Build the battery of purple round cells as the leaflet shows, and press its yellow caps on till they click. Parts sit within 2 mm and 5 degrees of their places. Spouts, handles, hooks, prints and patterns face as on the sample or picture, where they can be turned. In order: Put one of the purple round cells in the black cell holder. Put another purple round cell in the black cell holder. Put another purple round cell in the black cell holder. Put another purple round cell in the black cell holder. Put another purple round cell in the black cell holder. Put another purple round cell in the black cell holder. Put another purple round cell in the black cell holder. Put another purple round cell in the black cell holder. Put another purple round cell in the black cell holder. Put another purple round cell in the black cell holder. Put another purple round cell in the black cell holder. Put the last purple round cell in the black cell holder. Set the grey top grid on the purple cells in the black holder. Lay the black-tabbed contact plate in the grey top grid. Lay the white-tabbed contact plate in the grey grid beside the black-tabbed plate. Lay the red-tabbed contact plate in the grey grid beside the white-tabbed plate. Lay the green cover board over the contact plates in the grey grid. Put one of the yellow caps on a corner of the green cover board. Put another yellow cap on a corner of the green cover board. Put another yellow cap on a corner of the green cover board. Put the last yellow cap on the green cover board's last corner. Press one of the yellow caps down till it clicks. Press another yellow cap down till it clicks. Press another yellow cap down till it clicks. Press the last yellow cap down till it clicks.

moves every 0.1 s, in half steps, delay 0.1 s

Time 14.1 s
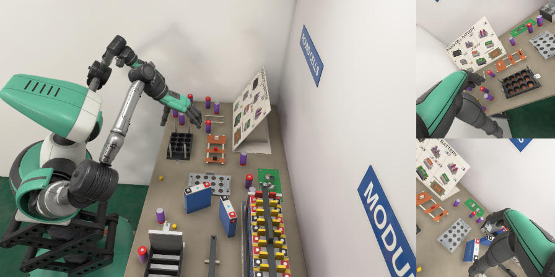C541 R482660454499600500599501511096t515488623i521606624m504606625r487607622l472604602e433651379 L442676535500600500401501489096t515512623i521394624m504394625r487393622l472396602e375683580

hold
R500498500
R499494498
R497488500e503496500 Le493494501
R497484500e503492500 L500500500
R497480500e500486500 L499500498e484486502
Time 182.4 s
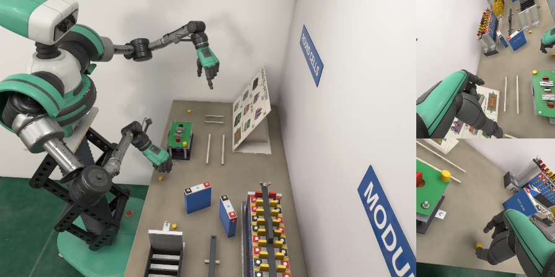C541 R459735470499600501595501468020t515522625i515572626m506544574r490540566l478539559e420674394 L504668540502600503452498588069t515512623i516399625m507457574r490460566l479461559e427658591

hold
R500500500
hold
hold
hold
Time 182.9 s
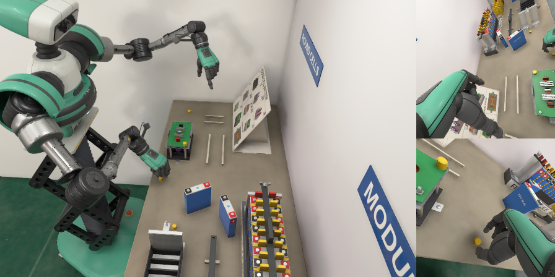C541 R456739467499600500595501468020t515522625i515572626m506544574r490540566l478539559e419674392 L504668540502600503452498588069t515512623i516399625m507457574r490460566l479461559e427658591

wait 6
R500510500499500498500t500504500i500496500
R500522500t500506500i500493500
R498530501t500506500i500493500
R500526500t500506500i501493500
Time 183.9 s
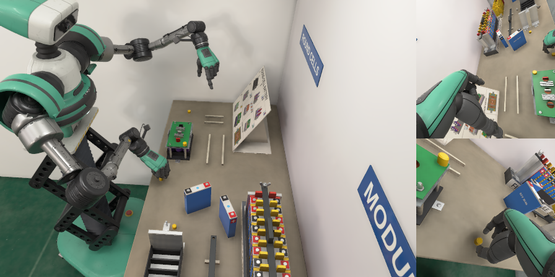C541 R456742467500600500595500468014t515526625i515567626m506544574r490540566l478539559e419674393 L504668540502600503452498588069t515512623i516399625m507457574r490460566l479461559e427658591

R500516500t500505500i501493500
R500506500t500505500i501493500
Rt500505500i501493500
Rt500503499i500496499
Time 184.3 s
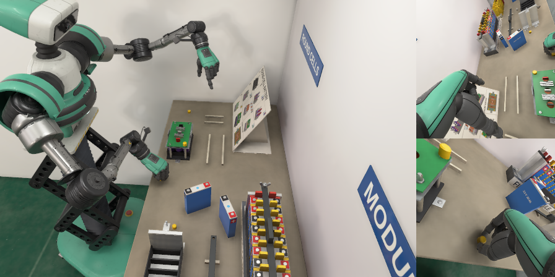C541 R456745467500600500595500468006t515531625i516560626m506544574r490540566l478539559e418676393 L504668540502600503452498588069t515512623i516399625m507457574r490460566l479461559e427658591

Rt501507498i501492497m500500498r500500499l500500499
Rt501512496i502488495m500500497r500500497l501500497
Rt501513496m500500497
Rt501514496i502488496m500500497r500500497l501501497
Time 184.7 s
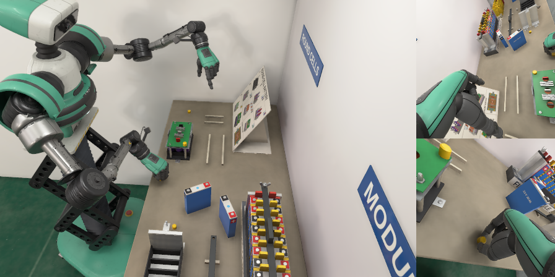C541 R456745468500600500595500468004t515532625i516559626m506544572r490540564l479539557e418676393 L504668540502600503452498588069t515512623i516399625m507457574r490460566l479461559e427658591

Rm500500497r500500497l501501498
Rm500500497l500500498
Rt502513496i502487496m500500497r500500497l500500498
hold
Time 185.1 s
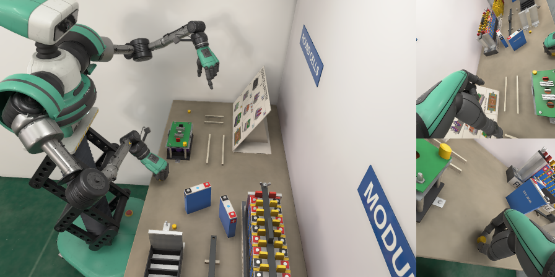C541 R456745468500600500595500468004t515533625i516559626m506544569r490540561l479540555e418676393 L504668540502600503452498588069t515512623i516399625m507457574r490460566l479461559e427658591

R500496503m500500497r500501497l500501498
R502478509
R503460520500496500500m500500497r500501498l500501498
R510444545500490500500e530486525
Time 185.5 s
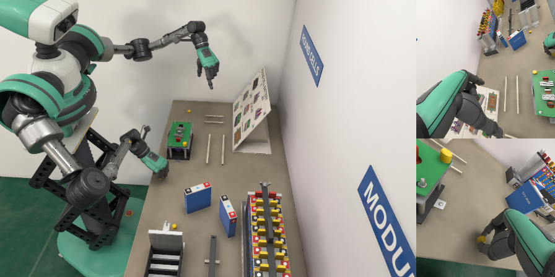C541 R457742469500600500595500468004t515533624i517559626m506544565r490541558l479541552e418676394 L504668540502600503452498588069t515512623i516399625m507457574r490460566l479461559e427658591

R517436568500484500500e543484542
R521434585498478501500m500501498r499501499l500501499e546484556
R520438591498476501500e542486561
R521440592500476500500e540484565
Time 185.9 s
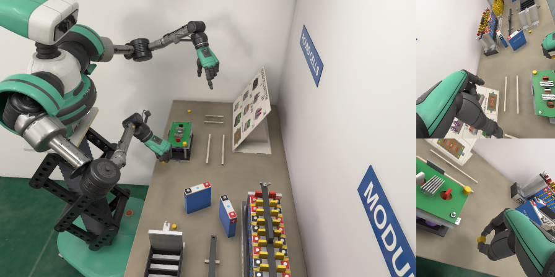C541 R460730483499600499598500481004t515533624i517559626m506545563r490542557l478542551e426673401 L504668540502600503452498588069t515512623i516399625m507457574r490460566l479461559e427658591

R519448586500480500500e536486563
R516464569500486500500e525490554
R511480550500492500500e514494540
R507492525e506498521
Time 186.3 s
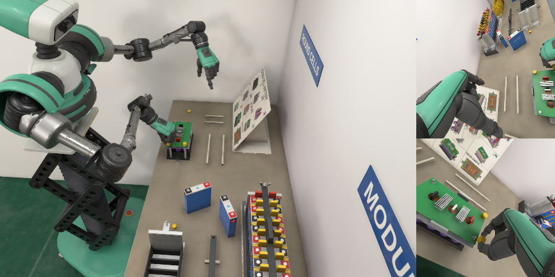C541 R463721499499600499600501493004t515533624i517559626m506545562r490542556l478542551e433670414 L504668540502600503452498588069t515512623i516399625m507457574r490460566l479461559e427658591

Re502500506
R500500500502500499500
Rt503512496r500501499
hold
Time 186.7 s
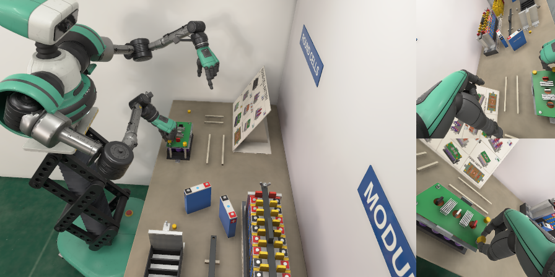C541 R464720501500600499600500494004t515533624i517559626m506545562r490542556l478542551e434670417 L504668540502600503452498588069t515512623i516399625m507457574r490460566l479461559e427658591

hold
hold
hold
hold
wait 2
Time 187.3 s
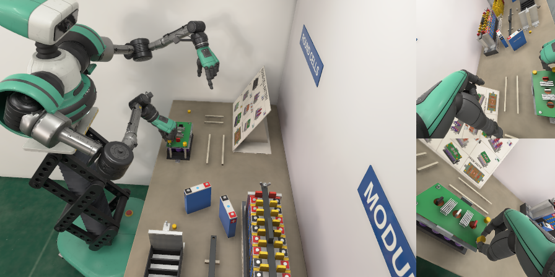C541 R464720501500600500600500494004t516533624i517559626m506545562r490543556l478542551e433670417 L504668540502600503452498588069t515512623i516399625m507457574r490460566l479461559e427658591

hold
R500500497
R501502494503500500500
R499508496
R499512498502500499500
R499514498
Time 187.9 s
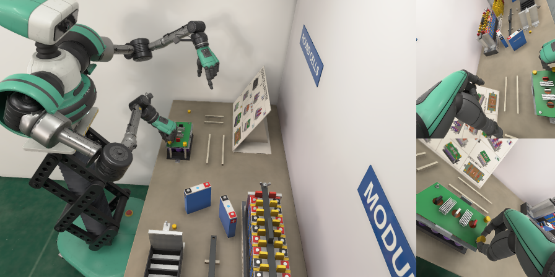C541 R464721500500600501600500494004t516533624i517559626m506545562r490543556l478542551e433670416 L504668540502600503452498588069t515512623i516399625m507457574r490460566l479461559e427658591

R500512500
R500508500
hold
hold
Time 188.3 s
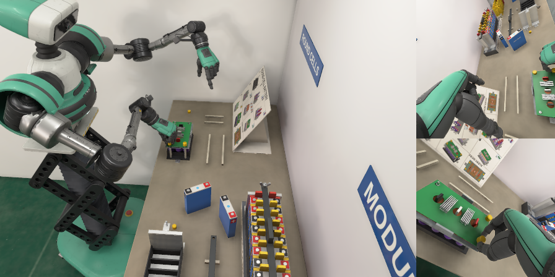C541 R464723500500600501600500494004t516533624i517559626m506545562r490543556l478542551e432671416 L504668540502600503452498588069t515512623i516399625m507457574r490460566l479461559e427658591

hold
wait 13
Rt500512497i501486495
hold
hold
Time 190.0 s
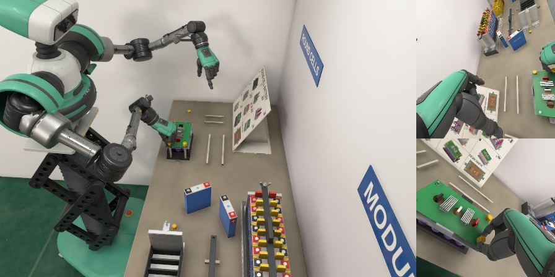C541 R464723500500600501600500494005t516532624i516559626m506545562r490543556l478542551e432671416 L504668540502600503452498588069t515512623i516399625m507457574r490460566l479461559e427658591

L502498499e505522484
Le510540467
L500500500500498500500e512548457
Le514552446
